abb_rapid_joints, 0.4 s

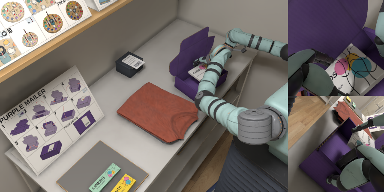R joints 49 47 -36 74 123 -93 -41, 523 -228 55, 0 -1 -100, 0 100 -1, 3, tips 12 31 104, 17 46 105, 4 47 105. L joints 68 0 -49 69 48 -105 97, 547 -109 101, 0 0 -100, -100 0 0, 81, tips 13 7 104, 18 -86 105, 3 -86 106. Torso joints 267. Base. Camera -156 894 1140, 53 -44 -72, -64 -76 0
T_ROB_R: MoveAbsJ [48.9,47.4,-35.7,74.2,122.6,-93.4,-40.9], vmax, fine, tool0;
T_ROB_R: g_MoveTo 3.2;
T_ROB_R: Set_thumb [12.3,30.9,103.9];
T_ROB_R: Set_index [16.7,46.2,105.5];
T_ROB_R: Set_middle [3.9,47.2,104.9];
T_ROB_L: MoveAbsJ [68.3,-0.1,-48.8,68.6,48.2,-105.0,96.9], vmax, fine, tool0;
T_ROB_L: g_MoveTo 80.6;
T_ROB_L: Set_thumb [12.9,7.1,104.1];
T_ROB_L: Set_index [17.6,-86.1,105.0];
T_ROB_L: Set_middle [3.4,-86.1,105.7];
Set_torso [267.1];
Set_base [0.0,0.0,0.0];

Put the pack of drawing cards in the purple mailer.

T_ROB_R: MoveAbsJ [48.9,47.4,-35.7,74.3,122.5,-93.3,-40.8], vmax, fine, tool0;
T_ROB_R: g_MoveTo 0.0;
T_ROB_R: Set_thumb [20.7,67.9,80.9];
T_ROB_R: Set_index [16.5,21.2,91.5];
T_ROB_R: Set_middle [4.1,36.4,99.1];
T_ROB_L: MoveAbsJ [67.3,-0.1,-50.0,67.6,46.7,-102.7,96.4], vmax, fine, tool0;
T_ROB_L: g_MoveTo 65.8;
T_ROB_L: Set_thumb [15.3,-35.0,103.1];
T_ROB_L: Set_index [16.6,-55.9,107.0];
T_ROB_L: Set_middle [4.0,-75.1,106.7];
Set_base [0.1,0.1,0.0];
